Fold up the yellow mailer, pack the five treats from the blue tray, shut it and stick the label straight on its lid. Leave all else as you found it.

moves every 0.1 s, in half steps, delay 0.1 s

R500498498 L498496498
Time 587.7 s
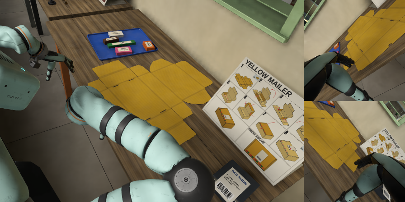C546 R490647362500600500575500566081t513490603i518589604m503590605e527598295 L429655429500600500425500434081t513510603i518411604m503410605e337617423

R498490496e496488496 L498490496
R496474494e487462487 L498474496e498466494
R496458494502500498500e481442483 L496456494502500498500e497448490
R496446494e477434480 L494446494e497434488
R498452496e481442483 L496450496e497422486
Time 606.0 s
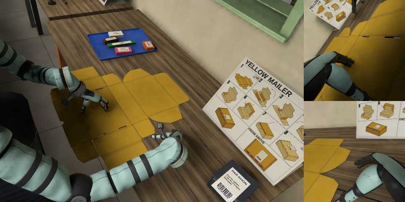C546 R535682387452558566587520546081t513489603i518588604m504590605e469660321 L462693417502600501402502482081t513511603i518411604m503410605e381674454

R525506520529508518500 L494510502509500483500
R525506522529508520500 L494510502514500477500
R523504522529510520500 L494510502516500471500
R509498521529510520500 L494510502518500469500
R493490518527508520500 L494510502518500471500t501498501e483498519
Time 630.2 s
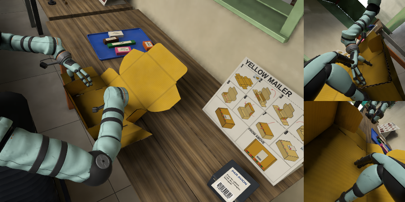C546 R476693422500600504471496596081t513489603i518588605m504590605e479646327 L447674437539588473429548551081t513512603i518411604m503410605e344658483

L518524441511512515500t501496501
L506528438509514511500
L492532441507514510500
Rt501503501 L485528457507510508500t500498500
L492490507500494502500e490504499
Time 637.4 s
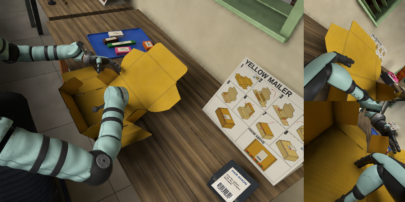C546 R476693422500600503471497596081t513489602i518588605m503590605e479646327 L472669461547504412413489453081t513511603i518411604m503410605e359668474

L484504493491502513500
L471498484498502504500
Rt499505501 L462490475505500492500
L458490475507500488500
L460494475507502490500
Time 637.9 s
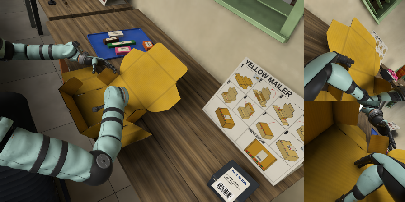C546 R476693422500600503471497596081t513489602i518588605m504590605e479646327 L466669458547504412413485453081t513511603i518411604m503410605e353667475

L462496475
L461498477498502500500
L463502478496500506500
Rm501492503 L469504480493500512500m500501501
L477506484489500515500e477488511
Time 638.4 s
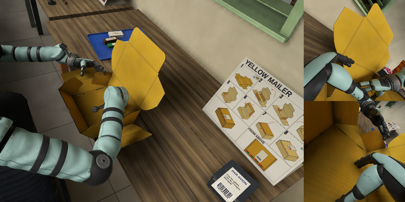C546 R476693422500600503471497596081t513489602i518588605m504590605e479646327 L454669451547505412413487453081t513511603i518411604m504410605e340666473

R496506498500498502500 L485508491489500515500
R490470497508498505500 L492506495493500510500m498501500
R484430499516498505500m502493501
R482406499520500505500t500499501m500503499
R476404496522500507500t500497501m499506498e506486474
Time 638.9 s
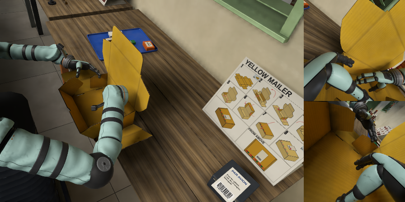C546 R474685423497599510471490595079t512493603i518588605m504583608e480645324 L452670449547504412414477454081t513511603i518411604m506413606e337665475

R465412490525498510500t501496500m499506498e498500468 Lm496497499
R453428481529498510500 Lm495497499
R440450472531500510500 Lm495497499
R428470465531500510500 Lm495497499
R422482463533498512500 Lm494496499
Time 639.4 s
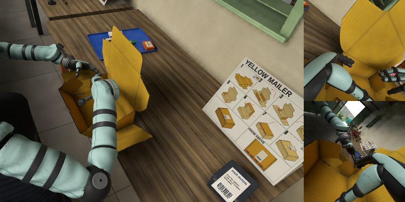C546 R461664419489592537473461588081t513489603i518588605m504589606e477648310 L451670449546504411414478454081t513511603i518411604m505412606e337665475

R420486463533498512500
R418488463533500510500e427558445 Lm494496499
R422494465531500510500e421556447 Lm494497499
R436520470525500510500e425544451
R455544481520500507500e442526462
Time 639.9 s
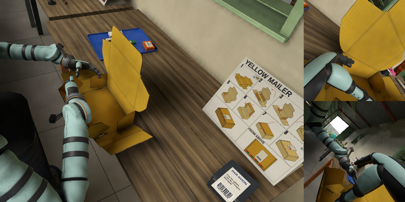C546 R440661409481576563478435572081t513489603i518588605m504589605e458662294 L451669449546504412414478454081t513511603i518411604m504411605e338665474

R486554505e479512491
R510548529e507506520 Lm494496498
R513520543500498500500e513510543
R509494551
R506486555t499500500 L498504500500500500500
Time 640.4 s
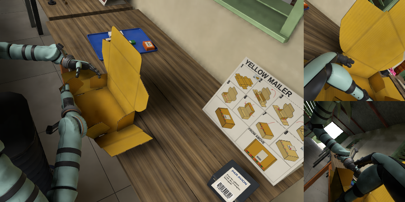C546 R438671415479571567479429568081t514489603i518588605m504589605e456666300 L451669449546504412414478454081t513511603i518411604m504412605e338665474

R511486553 L496504498502500496500m494495499
R519490541 L492508495505502488500
R520492525t498502501 L490510495509502483500
R511494511 L492510495513502479500
Rt497503501 L494510496514502475500m497502500
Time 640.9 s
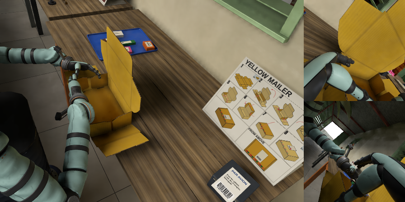C546 R442669426479571567479430568081t514488603i518588605m504589605e460666310 L450671448546505412412491453081t513511603i518411604m501406604e336671466

Rt497503501 L496510498512502477500m498503501
L498508500511500483500m498503501
Rt498503501 L500506500507500486500m501503501
L500504500505500490500m502503501
L500502498
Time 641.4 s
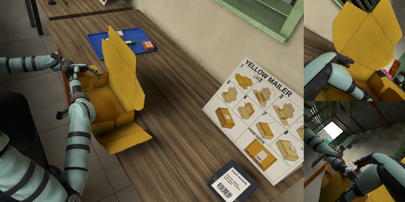C546 R442669426479571567479430568081t512490603i518588605m504589605e460666310 L450674448546506412412512455081t515510603i518411604m499409605e339676456

Rt499501500 Lt496500500
R500498500 Lt495500500m501502500
Lt494501499m501502500
R497496490t500506501i500496501m500497500 Lt493502499m502501500
R491492451t501512501i500491501m500491500
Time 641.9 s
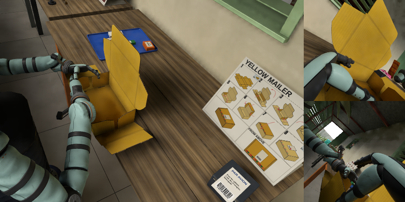C546 R442669426479571567479430568081t512491603i518588605m504589605e460666310 L450674448546506412412513455081t516509604i518411604m502411605e339676456

R491488415498500498500t501515501i500488501m500489500 Lt493503498
R506494404496498494500t501512500i500492499m500489500e502458406 Lt492502499
R524502405493496492500t500509500i500492499m500488500e512440409 L500502498500500498500t492501499
R536510408489494489500i500492500m500489500e510432414 L500502500t492500499
R544512413489494487500t500508500i500497500m500498500 Lt493500499m499500500
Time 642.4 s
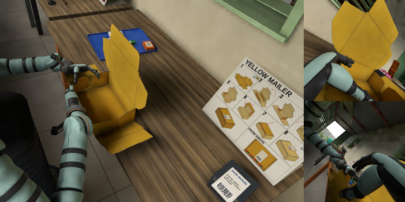C546 R445669403482575564474434570052t513508605i518573605m504573606e461653285 L450674448546506412412513455081t514511603i518411604m504411605e339676456

R546512415489494485500t501519497i500490499m500496499 Lt492501499m499499500
R546514413487494485500t500501500i500499500m500499500
R546514413487494487500t501509498i500491499m500493499 Lt491501499
R546512413489494487500t500490501i500502500m500499500 Lt492501499
R546514413489494485500i500502500
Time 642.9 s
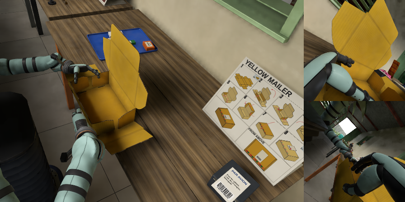C546 R457673381489582555464445575037t513518604i518566605m504568605e456642271 L450673448546506412412513455081t514511603i518411604m504410605e339676456

R546514413487496485500 Lm498500500
R546514413487496485500 Lt492501499
R546514413487494485500
R546512413487494487500e484456475 Lt491501499
R548512413487496487500e487456479
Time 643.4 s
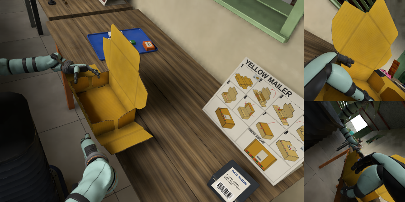C546 R470677357498589546453459578045t513511605i518568605m504568605e448631260 L450673448546507412412513455081t513510603i518411604m504410605e339676457

R551516417487496485500
R559518430485496487500
R572520469480498493500
R586524508478500499500
R590526532478502501500 Lt493502498
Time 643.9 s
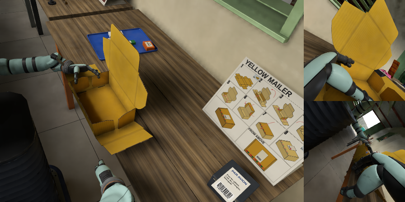C546 R489683339506594532447476581045t513510605i518568605m504568605e454627262 L450673448546507412412513455081t512510603i518411604m504410605e339676457

R580522539480504501500
R544510525488502501500
R511498509 Lt491502498
R500496500498502498500 Lt492502498
R498496500 Lt492502498
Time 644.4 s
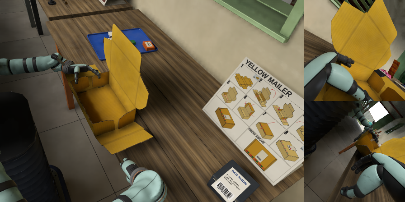C546 R503688344504597522448484584045t513510605i518568605m504568605e463631270 L450674448546507412412513455081t512510603i518411604m503410605e339676457

Lt492502498
hold
R503496518502498502500
R505492546504498504500
R502470560507498508500
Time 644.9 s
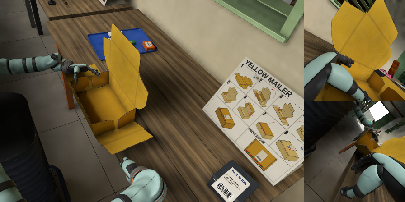C546 R503687347504597522448483584045t513510605i518568605m504568605e465633273 L450673448546507412412513455081t511511603i518411604m503410605e339676457

R492438558515496511500 Lt494501499
R480420557517496511500 Lt495501499
R472416562509498511500 Lt495501499
R465422572501500510500 Lt495501499
R461432578497500510500e532478530 Lt496501499
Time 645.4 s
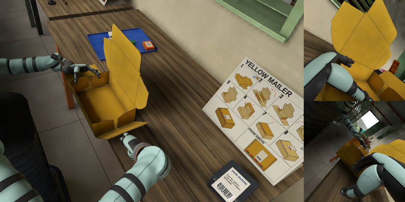C546 R499670365494595531448470580045t513510605i518568605m504568605e471630279 L450673448546507412412513455081t512511603i518411604m503410605e339676456

R459444580495500508500
R459458581494500506500
R459474581494500506500 Lt496501499
R459492578494500506500 Lt497501499
R461510570494500504500m499501501 Lt496501499
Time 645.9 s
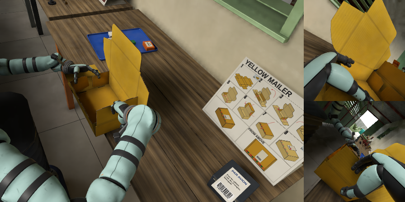C546 R488659387488596525450472582045t513510605i518568605m504568605e480628293 L450674448546507412412513455081t514511603i518411604m503410605e339676456

R466530558496500502500 Lt497501499
R475544542498502500500 Lt495501499m499501500
R484550527m500501500 Lt497501499
R487552515498500496500
R488552505492500493500 Lt495500499m500501500
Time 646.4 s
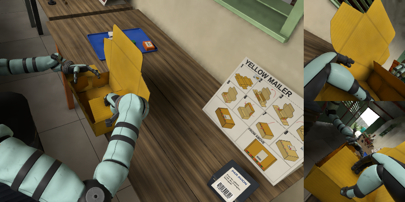C546 R481668399486597522451474583045t513510605i518568605m503568606e481635301 L450674448546506412412513455081t514511603i518411604m503410605e339676456

R492548501486500493500 Lt497500500
R498542502483500491500 Lt495500500
R502538504479500487500m501499500
R502532502477500484500 Lt499501499
R500524500483500489500 Lt498501499
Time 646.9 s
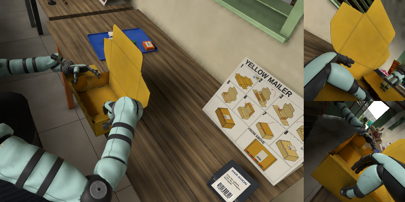C546 R480681400494599510450489586046t513510605i518568605m503569605e482637306 L450674448546506412412513455081t514510603i518411604m503411605e339676456

Rm500498500 Lt496501499
R500500498498500498500 Lt497501499m500499500
Lt496500500
hold
R500500500498500500500t500504500m500499500 Lt496499500
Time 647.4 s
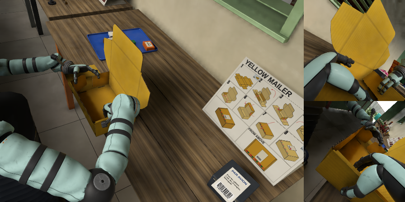C546 R480684400499600502449498586046t513510605i518569605m504569605e483636309 L450674448546506412412513455081t513511602i518411604m504410605e339676456

R504502502496498500500t500505500m499500500 Lt497500500
R508504503496498498500 Lt496499500
R508508499496500498500t500504500 Lm499501500
R504508496496500498500t500504500
R502508494496500496500t500504500
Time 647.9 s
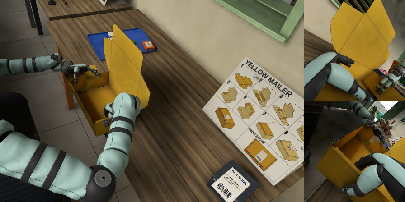C546 R482685400500600499448501586042t513515605i518569605m503569605e483636310 L450674448546506412412513455081t514510603i518411604m504410605e339676456

R503508492t499504500m501500500 Lm500500501
R503506492498500500500t499504500
R502506494498500500500t500504500
R502504494t500504500 Lt495501499
R503502492t500504500
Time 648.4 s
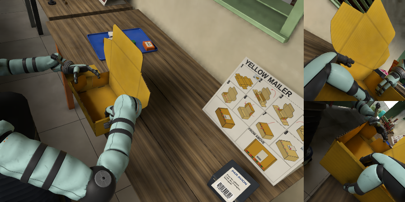C546 R483687398502600497448503586036t513520605i518569605m504569605e483636310 L450674448546506412412513455081t514509603i518411604m503410606e339676456

R503500492498500498500t500504500 Lm500501500
R500500496496500498500 Lt496501499
R500500498t500503500i500499500 Lt495501499m499501499
Rt500504500i500499500
Ri500499500
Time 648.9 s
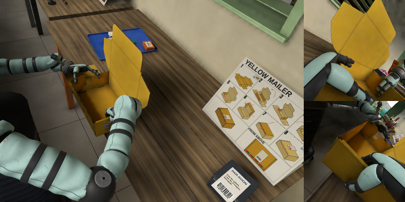C546 R483688397503600496448505585032t513525605i518569605m504570605e483636310 L450674448546506412412513455081t514509603i518411604m504411606e339676456

Rt500504500i500499500 Lt496501499
Rt500504500i500499500
Rt500504500 Lt497500499
Rt500504500
R500498498504500502500t501509497i500493500m500496500 Lt499499500
